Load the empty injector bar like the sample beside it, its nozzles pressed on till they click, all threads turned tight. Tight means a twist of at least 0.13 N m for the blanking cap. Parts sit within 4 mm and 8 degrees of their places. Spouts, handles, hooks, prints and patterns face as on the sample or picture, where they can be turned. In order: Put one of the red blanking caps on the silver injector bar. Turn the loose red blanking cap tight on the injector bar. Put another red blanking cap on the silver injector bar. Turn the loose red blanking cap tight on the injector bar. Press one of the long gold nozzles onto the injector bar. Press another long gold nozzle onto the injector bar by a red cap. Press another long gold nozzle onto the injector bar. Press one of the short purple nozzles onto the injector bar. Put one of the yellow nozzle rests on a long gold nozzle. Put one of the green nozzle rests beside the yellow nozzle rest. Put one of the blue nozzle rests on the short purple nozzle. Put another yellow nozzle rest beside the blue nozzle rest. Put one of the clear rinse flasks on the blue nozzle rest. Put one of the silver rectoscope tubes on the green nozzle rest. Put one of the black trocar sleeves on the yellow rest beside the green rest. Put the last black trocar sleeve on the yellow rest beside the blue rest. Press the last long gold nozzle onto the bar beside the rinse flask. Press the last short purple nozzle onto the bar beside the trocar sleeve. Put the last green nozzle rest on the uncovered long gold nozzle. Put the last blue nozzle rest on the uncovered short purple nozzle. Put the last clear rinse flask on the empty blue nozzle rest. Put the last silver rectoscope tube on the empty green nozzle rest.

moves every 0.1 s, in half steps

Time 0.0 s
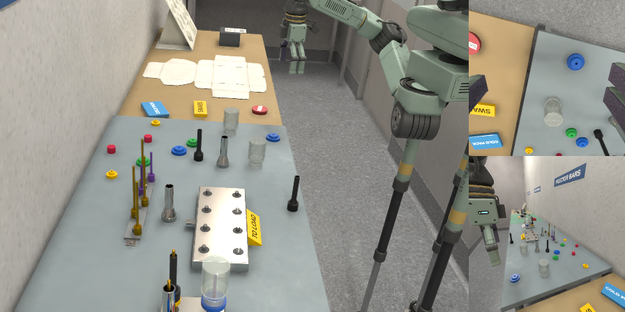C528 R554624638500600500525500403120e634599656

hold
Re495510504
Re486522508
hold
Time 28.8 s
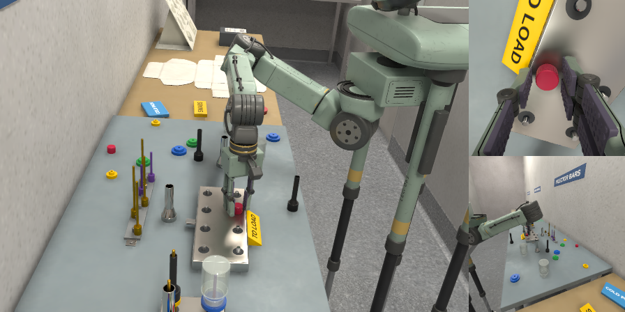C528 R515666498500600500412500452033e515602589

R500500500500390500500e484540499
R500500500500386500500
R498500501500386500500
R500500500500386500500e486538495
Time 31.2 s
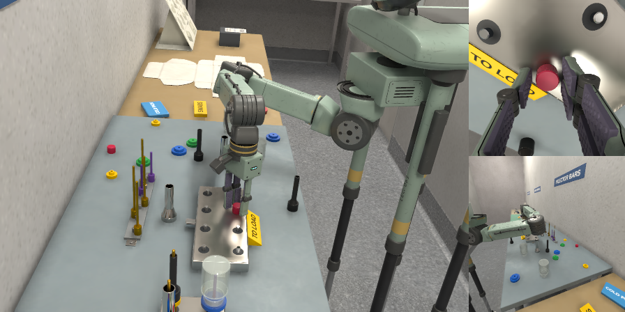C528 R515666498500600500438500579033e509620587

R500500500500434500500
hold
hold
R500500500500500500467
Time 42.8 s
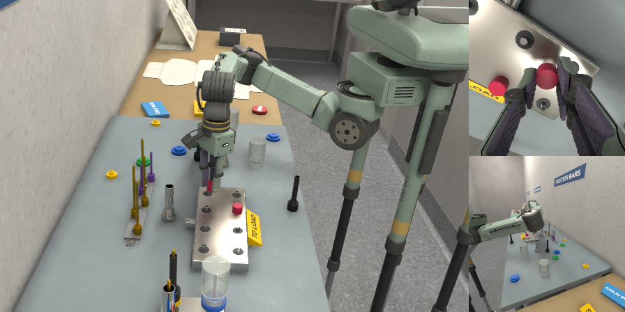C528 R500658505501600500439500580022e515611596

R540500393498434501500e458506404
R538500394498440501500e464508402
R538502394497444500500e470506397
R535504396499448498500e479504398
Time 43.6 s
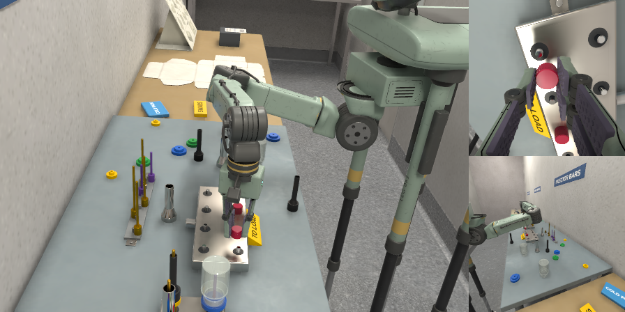C528 R515660464501600501402500521022e505613554

R511518464497488500500
R505512484
hold
R500500500500500500500
hold
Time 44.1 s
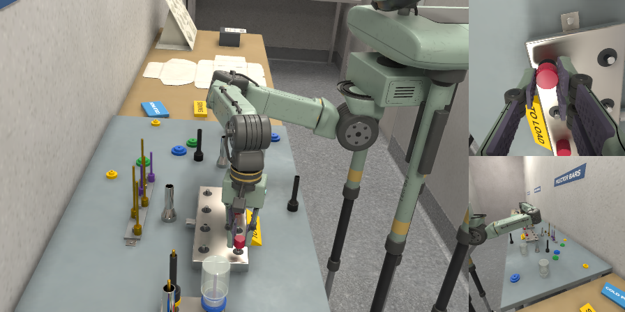C528 R516662461501600500401501517022e504615550

R498500501500496500500
R500502503501480502500
R498502504501466502500
R500504503501474502500
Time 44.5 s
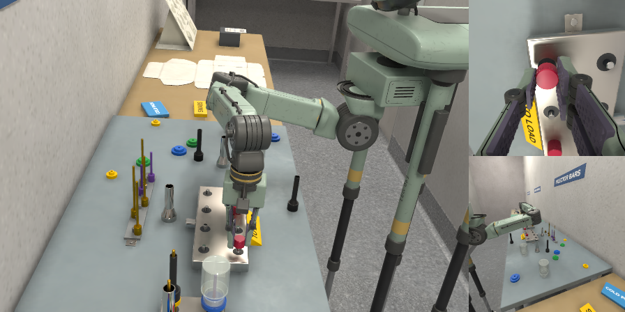C528 R515662461500600500400500504022e504616550

R498508501e500500503
R500516500500498500500e500502503
R500520500e498508504
R500516500
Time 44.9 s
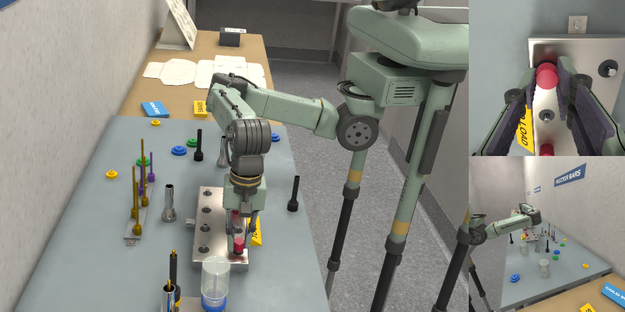C528 R515665461500600500400500499022e504617550

R500506500
hold
hold
R498502501500544500500
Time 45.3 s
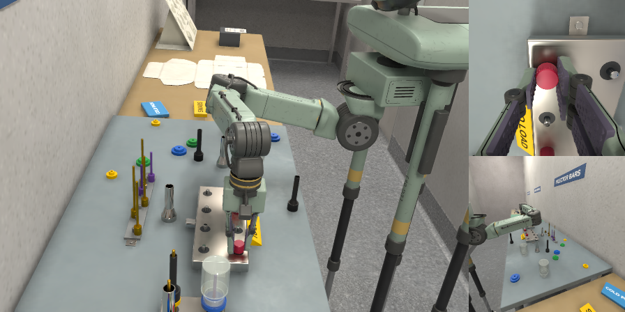C528 R515666461500600500400500502022e504617550

R498502501500588500500e504482502
R498502501500608500500
R498502501500608500500e505476504
R497502500500610500500
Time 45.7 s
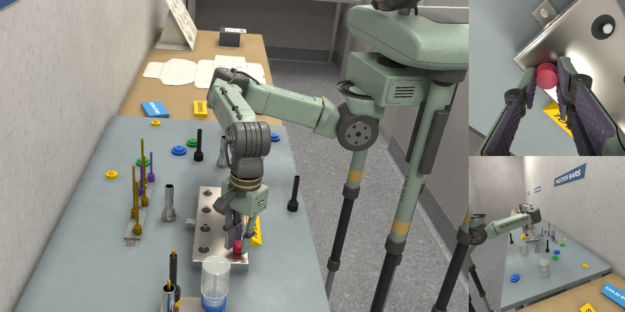C528 R516666461500600500429500571022e505613550

R497502500500610500500e508470501
R496502501500610500500
R496502501500612500500e508472504
R495502504500610500500
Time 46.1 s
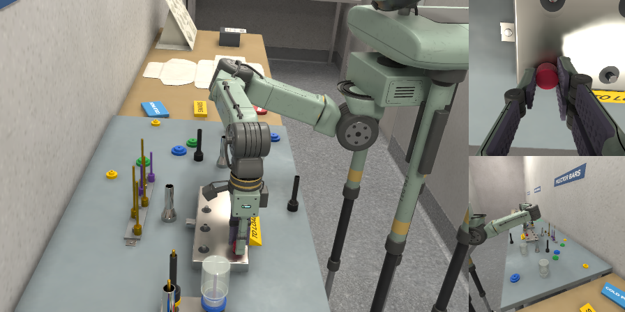C528 R516666461500600500502500600022e506608551

R495502504500610500500e501496502
R495502504500610500500
R495502504500610500500
R495502504500610500500e498506504
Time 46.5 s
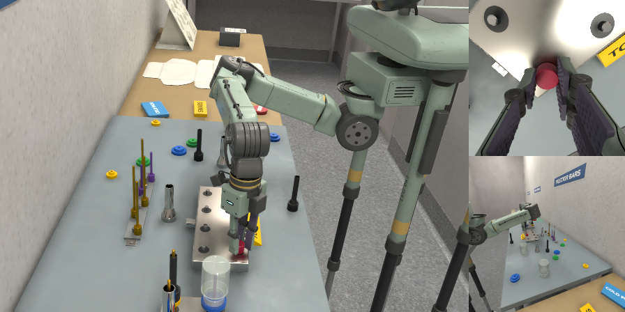C528 R516666461501600500573500568022e507606551

R496502505500608500500
R496502505500610500500
R496502505503610500500e500500503
R498502507503610500500
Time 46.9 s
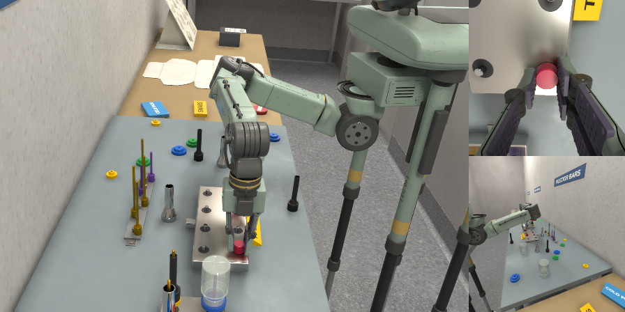C528 R515666461500600499600500495022e506607551

R498502507502608499500
R498502507502608499500e498506504
R498502507502612499500
R499502506502610499500
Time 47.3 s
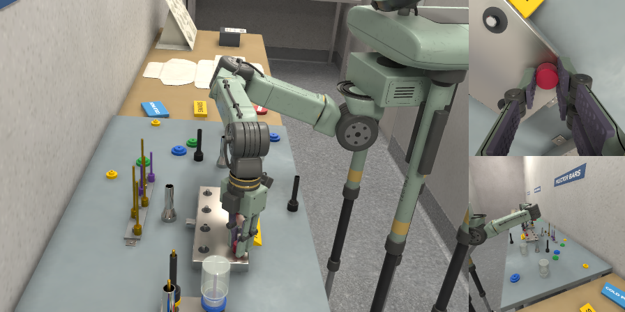C528 R515666461500600499567499426022e507606552

R499502506502610499500e498504501
R499502506502610499500
R501502504502608499500e498504501
R501502504502610499500e498506501
